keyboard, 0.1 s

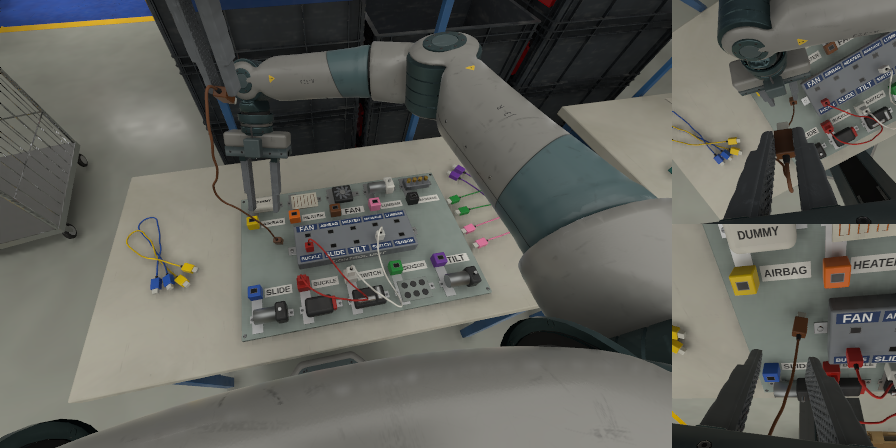R -167 514 379, -3 86 -51, 100 -1 -7, 46. L -163 222 382, 0 100 0, 98 0 -20, 19. Base. Head -11 57. Camera 644, 0 84 54, 100 0 0

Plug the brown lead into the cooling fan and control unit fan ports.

R> d5 f13 s4 i3 L> x19
